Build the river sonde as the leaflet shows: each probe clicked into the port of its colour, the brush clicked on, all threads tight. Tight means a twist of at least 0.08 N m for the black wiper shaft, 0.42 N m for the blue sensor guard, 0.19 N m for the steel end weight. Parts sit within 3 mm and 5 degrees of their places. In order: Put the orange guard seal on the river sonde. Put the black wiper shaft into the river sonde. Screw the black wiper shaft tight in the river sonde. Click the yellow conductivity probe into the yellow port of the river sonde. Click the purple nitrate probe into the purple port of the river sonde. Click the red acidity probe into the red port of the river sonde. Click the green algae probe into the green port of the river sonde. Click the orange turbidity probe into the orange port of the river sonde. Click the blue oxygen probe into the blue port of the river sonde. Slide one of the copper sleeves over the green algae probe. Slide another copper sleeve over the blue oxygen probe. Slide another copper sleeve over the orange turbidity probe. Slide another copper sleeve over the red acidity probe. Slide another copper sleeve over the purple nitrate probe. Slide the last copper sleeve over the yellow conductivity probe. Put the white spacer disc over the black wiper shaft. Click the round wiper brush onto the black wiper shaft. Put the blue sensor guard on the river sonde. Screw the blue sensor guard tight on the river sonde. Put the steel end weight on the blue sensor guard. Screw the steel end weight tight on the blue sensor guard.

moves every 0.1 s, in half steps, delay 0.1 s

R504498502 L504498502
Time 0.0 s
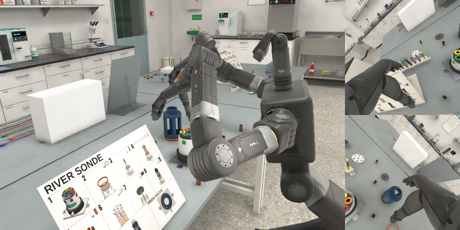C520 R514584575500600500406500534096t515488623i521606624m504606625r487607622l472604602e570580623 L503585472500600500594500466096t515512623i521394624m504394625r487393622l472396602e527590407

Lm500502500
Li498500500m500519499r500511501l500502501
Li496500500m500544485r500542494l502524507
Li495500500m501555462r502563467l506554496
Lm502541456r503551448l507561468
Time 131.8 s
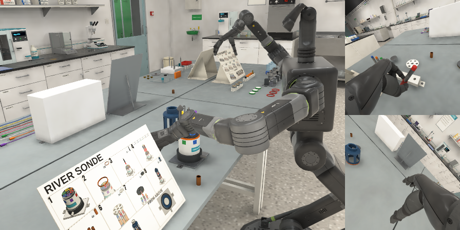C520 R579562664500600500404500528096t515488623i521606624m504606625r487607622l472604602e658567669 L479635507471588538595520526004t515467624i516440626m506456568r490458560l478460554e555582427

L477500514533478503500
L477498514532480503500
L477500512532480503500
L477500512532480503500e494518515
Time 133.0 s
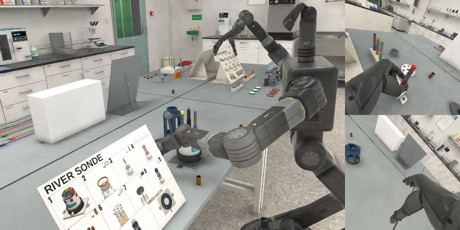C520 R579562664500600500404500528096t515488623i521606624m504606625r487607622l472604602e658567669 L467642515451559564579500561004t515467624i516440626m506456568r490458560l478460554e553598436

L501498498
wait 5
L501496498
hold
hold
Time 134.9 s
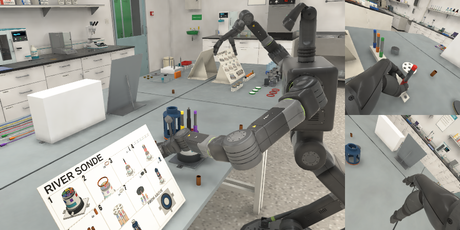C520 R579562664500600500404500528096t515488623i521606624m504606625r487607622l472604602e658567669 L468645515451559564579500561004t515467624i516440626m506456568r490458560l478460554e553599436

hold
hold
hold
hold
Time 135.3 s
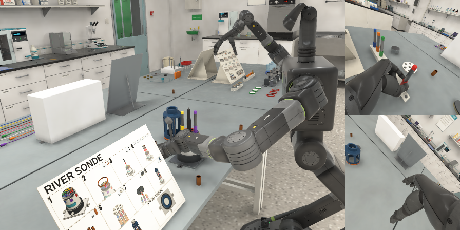C520 R579562664500600500404500528096t515488623i521606624m504606625r487607622l472604602e658567669 L468646515451559564579500561004t516467624i516440625m506456568r490458560l478460554e553600437

L500502500
hold
L501498498
L501498498i501506499
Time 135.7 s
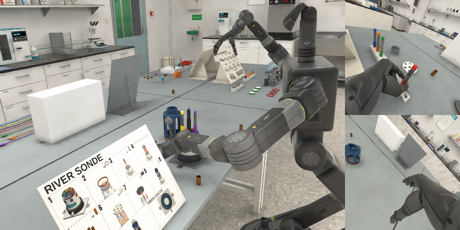C520 R579562664500600500404500528096t515488623i521606624m504606625r487607622l472604602e658567669 L467646515451559564579500561004t516467624i516440625m506456568r490458560l478460554e553600437

Lm500500499
hold
hold
hold
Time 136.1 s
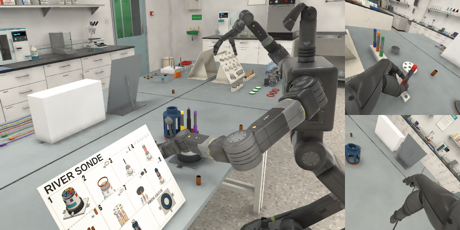C520 R579562664500600500404500528096t515488623i521606624m504606625r487607622l472604602e658567669 L468646515451559564579500561004t516467624i516440626m506456567r490458560l478460554e553600437

Lt500495499i500505499
Lt500498500i500502500
Lt500501500i500499500
Lt500501500
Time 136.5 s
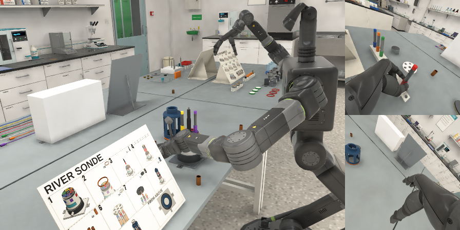C520 R579562664500600500404500528096t515488623i521606624m504606625r487607622l472604602e658567669 L468646515451559564579500561005t516468624i516440626m506456567r490458560l478460554e553600437

L500500500t500502500i500498500
Lt500502500i500497500
Lt500505500i499494500m500500501r500500501
Lt500508500i499491499m500500502r500500502l500500502
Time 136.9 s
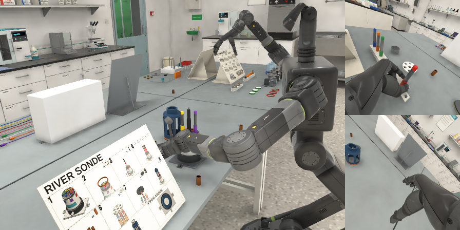C520 R579562664500600500404500528096t515488623i521606624m504606625r487607622l472604602e658567669 L467646515451559564579500561009t516470624i516437626m506456567r490458560l478460554e553600437

Lt500506500m500499503
Lm500499504r500500502
Li500499500m500500502r500500502l500500502
Lm500500502
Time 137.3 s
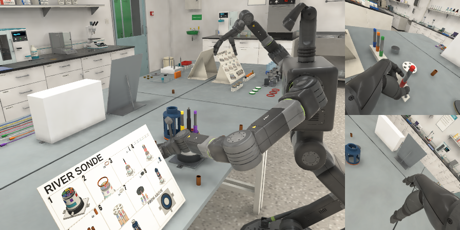C520 R579562664500600500404500528096t515488623i521606624m504606625r487607622l472604602e658567669 L467646515451559564579500561019t515477624i515429625m506455570r490458562l478460556e553600437

L502496496m500500502r500500502
L509488489l501500501
L515476480m500500502l501500501
L520460474r500501501
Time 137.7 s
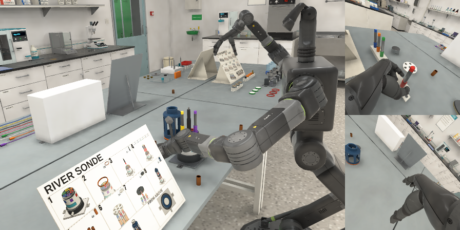C520 R579562664500600500404500528096t515488623i521606624m504606625r487607622l472604602e658567669 L469645514451559564579500561020t515477624i515429626m506456572r490458564l478460558e553600436

L521446472m500501501l500501501
L520436474m500501501r500501501
L515434480r500501501
L508448491492506499500
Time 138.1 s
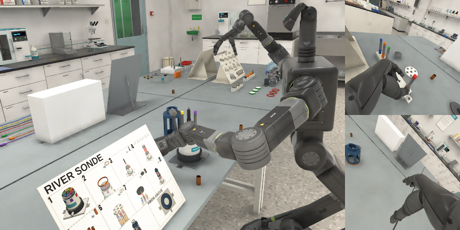C520 R579562664500600500404500528096t515488623i521606624m504606625r487607622l472604602e658567669 L472634509451559564579500561019t515477624i515429626m506457574r490459565l478461559e557594429

L499464497484512496500e496466494
L495478502477518492500e488464502
L494480504471522492500
L495482507469524491500
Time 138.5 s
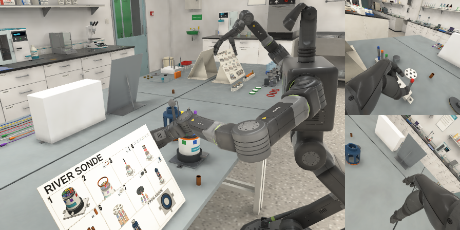C520 R579562664500600500404500528096t515488623i521606624m504606625r487607622l472604602e658567669 L473627508459568560585504553019t515477624i515429626m506457574r490460566l478461559e557588427

L492480508469524491500
L492482509469524491500
L492484509471524492500
L491484511469524491500
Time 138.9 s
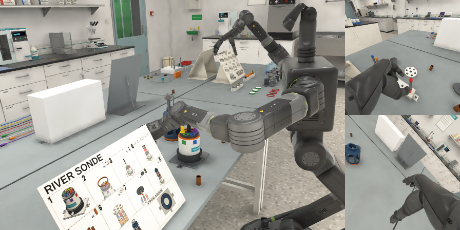C520 R579562664500600500404500528096t515488623i521606624m504606625r487607622l472604602e658567669 L471624510475584548594509534019t515477624i515429626m506457574r490460566l478461559e552581431

L490484513469522491500
L492482514469522491500
L490484513469524491500
L491486511471524492500
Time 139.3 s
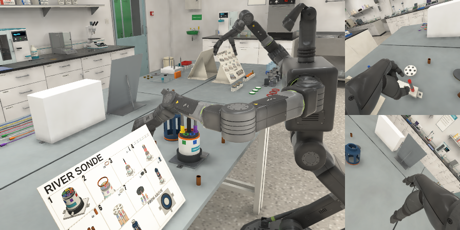C520 R579562664500600500404500528096t515488623i521606624m504606625r487607622l472604602e658567669 L470622512486593533598509519019t515477624i515429626m506457574r490460566l478461559e549577435

L493486512471522492500
L493490512471522492500e478472541
L493492512468524493500
L493496510472522495500
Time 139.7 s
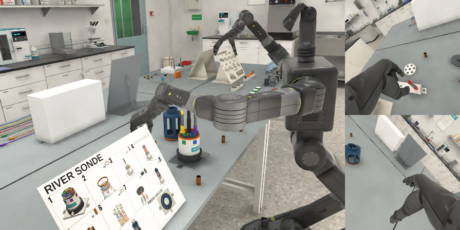C520 R579562664500600500404500528096t515488623i521606624m504606625r487607622l472604602e658567669 L468620515496599511600504498019t515477624i515429626m506457574r490460566l478461559e543571445

L496502509476518494500
L495514507486510496500
L497526503
L500524500
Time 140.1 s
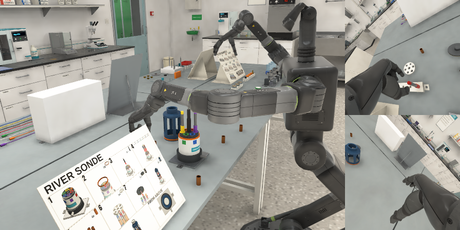C520 R579562665500600500404500528096t515488623i521606624m504606625r487607622l472604602e658567669 L467622516500600500599500489019t515477624i515429626m506457574r490460566l478461559e541570450

L501510498500500500500
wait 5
L502496496
hold
hold
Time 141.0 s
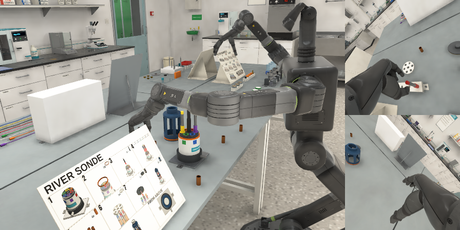C520 R579562664500600500404500528096t515488623i521606624m504606625r487607622l472604602e658567669 L467624516500600500599500489019t515477624i515429626m506457574r490460566l478461559e541571451

hold
L503510497t500495500i500505500
L503522497t500493499i500507499
L502530496t500498500i500502500
L501524498t500497499i500504499
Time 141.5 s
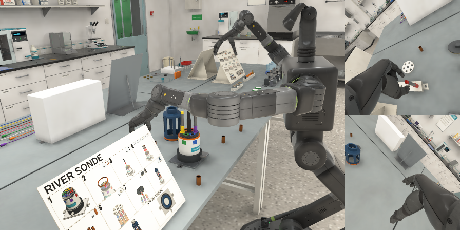C520 R579562665500600500404500528096t515488623i521606624m504606625r487607622l472604602e658567669 L467626516500600500599500489013t515473624i515433625m506457574r490460566l478461559e541572450

L501514498t501488497i502512497m500500498r500500498l501499499
Lt500498500i500503500m500499500r499500500l501500500
Lt500492498i501508498m500500498r500500498l500500499
Lt499506502i498493502m500500501r500500501l500500501
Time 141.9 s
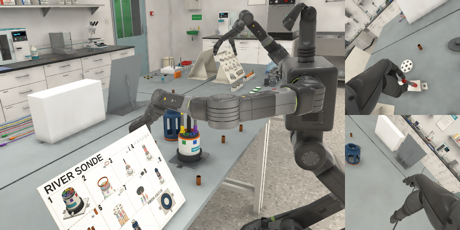C520 R579562664500600500404500528096t515488623i521606624m504606625r487607622l472604602e658567669 L467630516500600500599500489002t516466623i517441624m506457573r490460565l479461559e541574451

Lm500500501l500500501
Lt499507502
Lt500503500
Lt500495500i500504500
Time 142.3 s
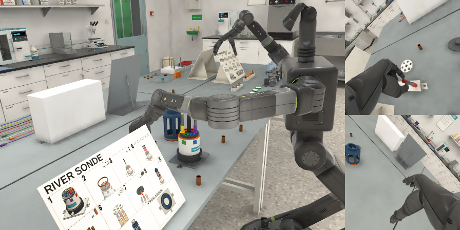C520 R579562664500600500404500528096t515488623i521606624m504606625r487607622l472604602e658567669 L467630516500600500599500489011t515471625i515435626m506456574r490460566l479461560e541574451

Lt500493500i501507500
Lt500494500i501507500
Lt500494500i501507500
Lt500495500i501507500
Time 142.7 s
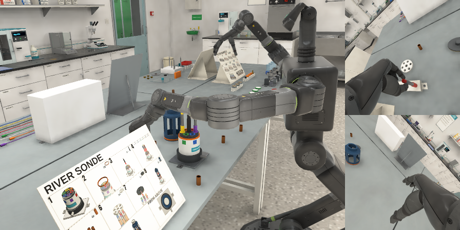C520 R579562664500600500404500528096t515488623i521606624m504606625r487607622l472604602e658567669 L467630516500600500599500489003t515467625i516440626m506456574r490460566l479461560e541574451

Lt500497499i500504499
Lt501493497i501508496m500500498r500500498l500500498
Lt501492497i501508496m500500497r500500497l501500497
L501496498t501489497i502510497m500500497
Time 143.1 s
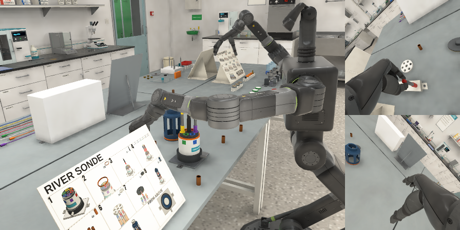C520 R579562664500600500404500528096t515488623i521606624m504606625r487607622l472604602e658567669 L467630516500600500599500489002t515466625i516443626m506456574r490460565l479461559e541574451

L501484498m500500497r500500497l501499497
L503470499t501490498m500500497r500500497
L503462499
L501462498m500500497r500500497l500500498
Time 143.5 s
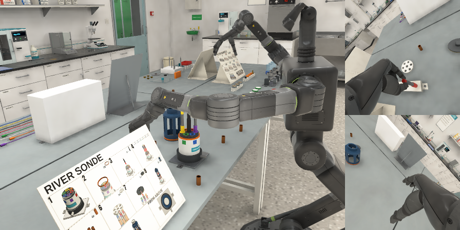C520 R579562664500600500404500528096t515488623i521606624m504606625r487607622l472604602e658567669 L467627516500600500599500489001t515465625i516443626m506456569r490460561l479460555e541572450

L501474498e499484502
L502488496m500500497r500499498l500499498
hold
hold
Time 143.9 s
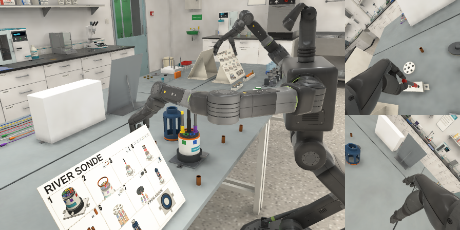C520 R579562664500600500404500528096t515488623i521606624m504606625r487607622l472604602e658567669 L467622516500600500599500489001t515465625i516443626m506456567r491460559l479460553e541570450

Lm500500499r499499499
hold
L504496500
L515488506500502500500
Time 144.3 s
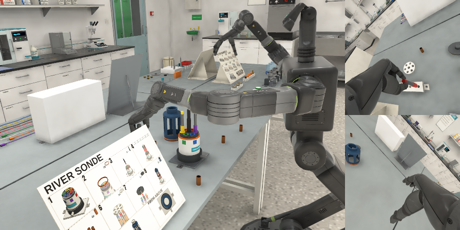C520 R579562664500600500404500528096t515488623i521606624m504606625r487607622l472604602e658567669 L467622516500600500599500489001t515465625i516443626m506456565r490459558l479459553e541570450

L526478515500506500500
L545462528500512500500
L562450539500516500500
L572440546500518500500
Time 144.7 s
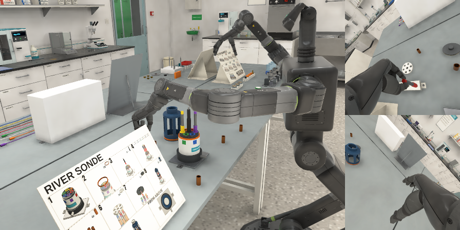C520 R579562664500600500404500528096t515488623i521606624m504606625r487607622l472604602e658567669 L472619519500600500599500485001t515465625i516443626m506456565r490459558l479459553e541569449

L577438548500518500500e505466498
L579438549501518498500
L581436550501520498500
L579440549501520498500
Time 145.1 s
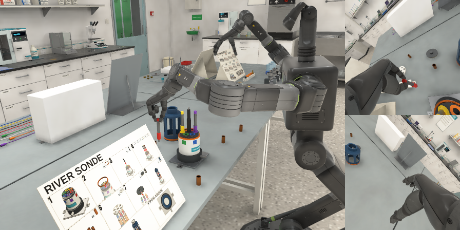C520 R579562664500600500404500528096t515488623i521606624m504606625r487607622l472604602e658567669 L488606530499600500596501472001t515465625i516443626m506456565r490459558l479459553e542562449

L577438548500518500500
L582442543500518500500
L582448533500520500500e505466509
L574466510501518498500
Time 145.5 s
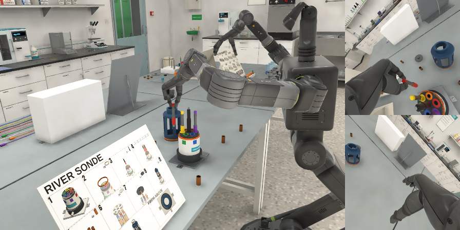C520 R579562665500600500404500528096t515488623i521606624m504606625r487607622l472604602e659567669 L504594540499600500592501460001t515465625i516443626m506456565r490459558l479459553e542557452

L567486491501514498500
L556508480501510498500t502490497i501510497r500499499
L547526481501508498500
L529536488
